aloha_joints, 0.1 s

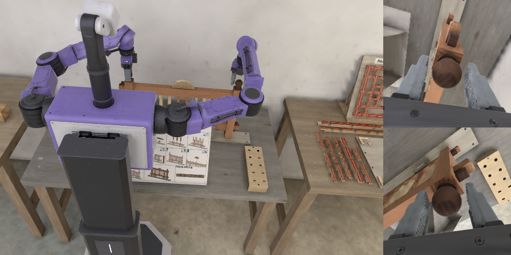R joints 100 73 89 76 -47 -123 -111, 510 -530 385, 0 0 -100, -41 -91 0, 52. L joints 88 16 103 82 41 129 115, 518 12 385, 0 0 -100, 100 9 0, 52. Torso joints 828. Base. Camera -744 -264 1276, 72 -3 -69, 2 -100 7
[1.543, 0.276, 1.804, 1.433, 0.709, 2.246, 2.003, 0.55, 1.744, 1.282, 1.548, 1.329, -0.818, -2.139, -1.936, 0.56, 0.828, 0.000, 0.000, 0.000]

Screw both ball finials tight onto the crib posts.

[1.480, 0.260, 1.888, 1.434, 0.572, 2.342, 2.588, 0.55, 1.683, 1.282, 1.630, 1.331, -0.825, -2.165, -2.572, 0.56, 0.827, 0.000, 0.000, 0.000]
